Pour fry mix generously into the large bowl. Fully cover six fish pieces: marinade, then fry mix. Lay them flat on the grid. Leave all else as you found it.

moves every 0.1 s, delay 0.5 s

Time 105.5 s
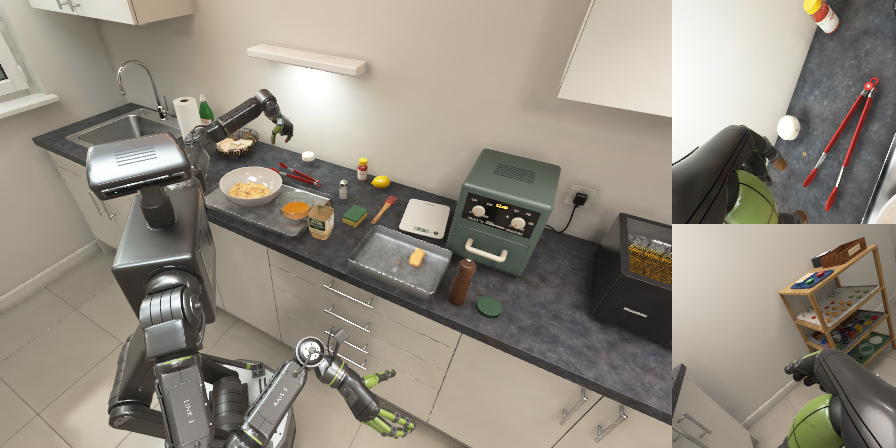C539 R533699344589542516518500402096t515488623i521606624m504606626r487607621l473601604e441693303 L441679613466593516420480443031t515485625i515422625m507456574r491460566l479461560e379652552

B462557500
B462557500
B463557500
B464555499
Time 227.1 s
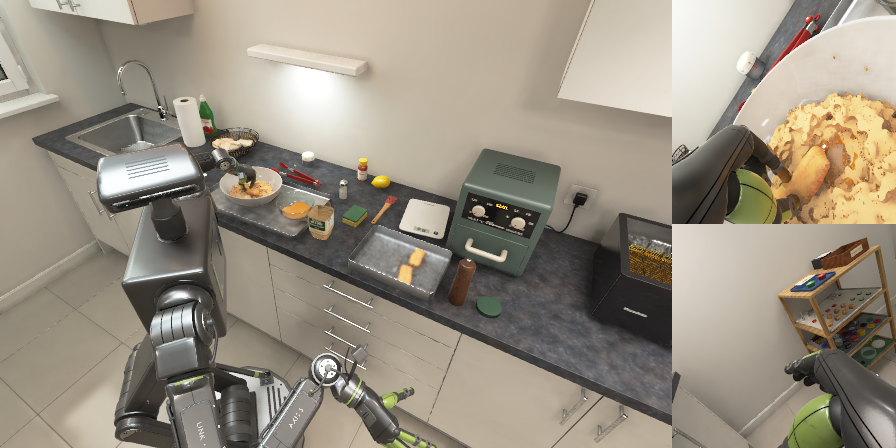C539 R544699332589542515516500401096t515488623i521606624m504606626r487607621l473601604e450694293 L407719581485598515431500428005t514468624i515439625m506456570r490459562l479461556e337663512

hold
hold
hold
hold
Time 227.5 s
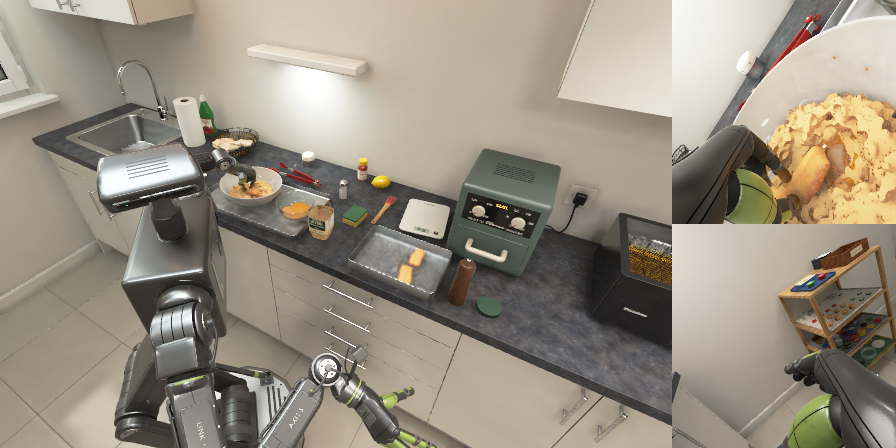C539 R544699332589542515516500401096t515488623i521606624m504606626r487607621l473601604e450694293 L407719581485598515431500428005t514468624i515439625m506456570r490459562l479461556e337663512

Lt501502500i500498500r500500501l500500501
Lt501511500i500489500m500500502r500500502l500500502
Lt501517500i500483500m500501503r500501503
Lt501517500i500484500m500501503r500500502l500500502
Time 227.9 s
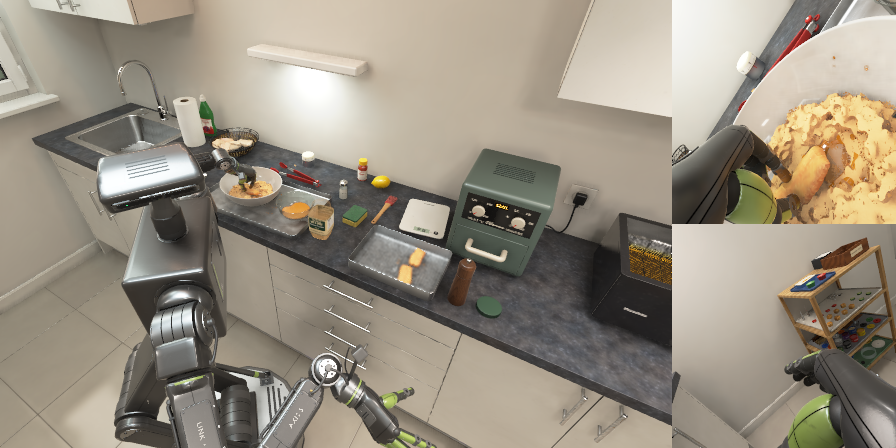C539 R544699332589542515516500401096t515488623i521606624m504606626r487607621l473601604e450694293 L407719581485598515431500428005t514468624i515439625m506456570r490459562l479461556e337663512

Lt501514500m500500502r500500502
Lt501510500i500497500
Lt500502500m500499501l501500501
Lt500498500
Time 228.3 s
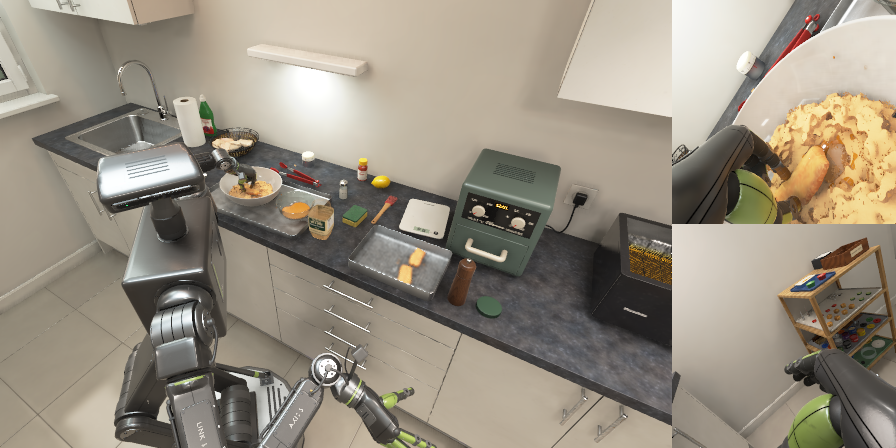C539 R544699332589542515516500401096t515488623i521606624m504606626r487607621l473601604e450694293 L407720581485598515431500428013t515472624i515433625m506456571r490459563l478461557e337663512

hold
hold
L503499498500498500500
L506499496500497500500
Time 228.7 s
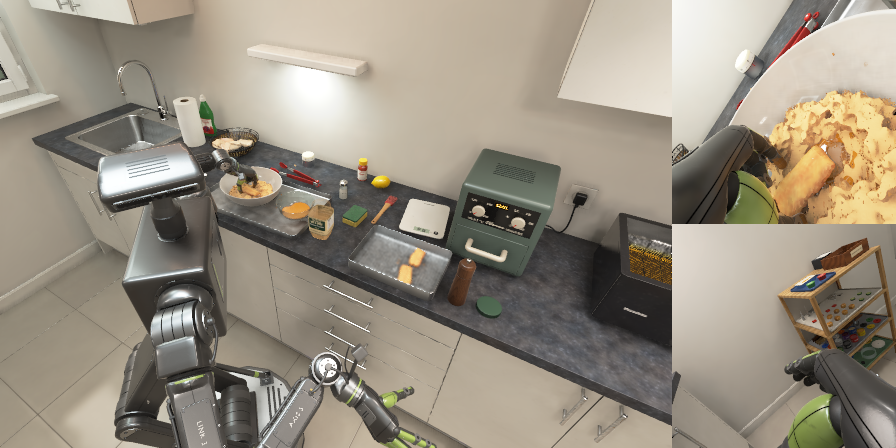C539 R544699332589542515516500401096t515488623i521606624m504606626r487607621l473601604e450694293 L406720581485598514431500428035t516489624i515420625m506457574r490460566l478461559e337663512

L508500494500496500500
L508503493500495500500
L508505493500496500500
L506505495500497500500
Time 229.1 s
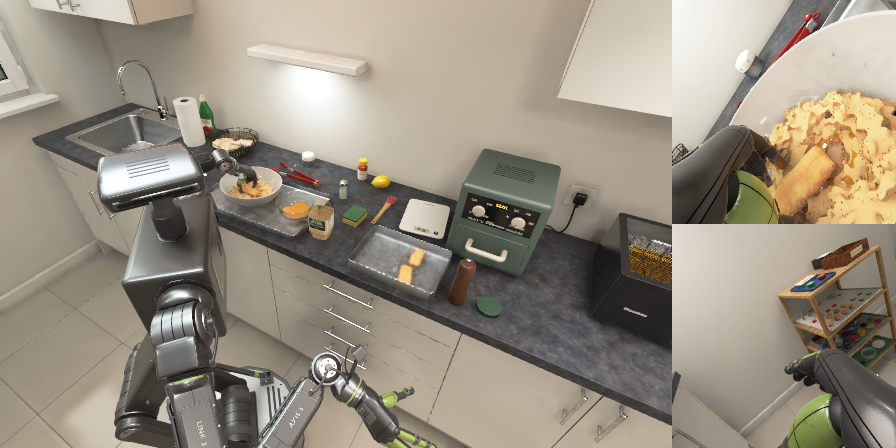C539 R544699332589542515516500401096t515488623i521606624m504606626r487607621l473601604e450694293 L406720581485598514431500427033t516486624i515421625m506456574r490460566l479461560e337663512

L504505497
Lt503500501
Lt504500501
Lt505500501
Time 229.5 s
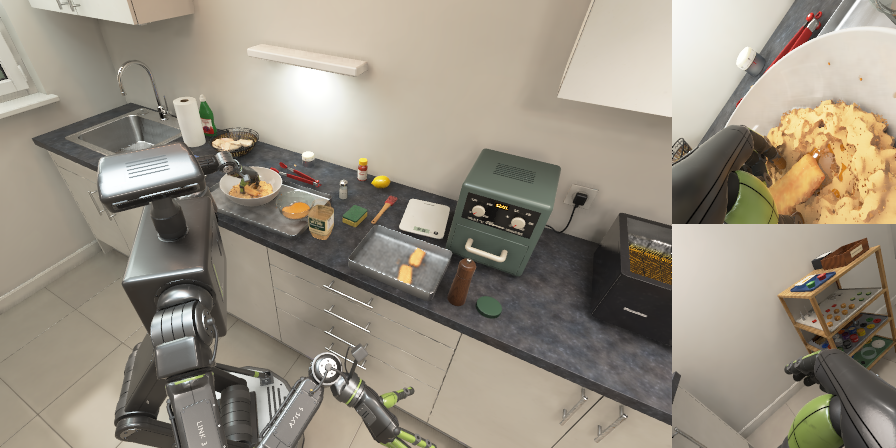C539 R544699332589542515516500401096t515488623i521606624m504606626r487607621l473601604e450694293 L409721579484598514436500423033t515486624i515421625m506456574r490460566l479461560e338664513

hold
Lt506499501
Lt507499501
Lt508499501
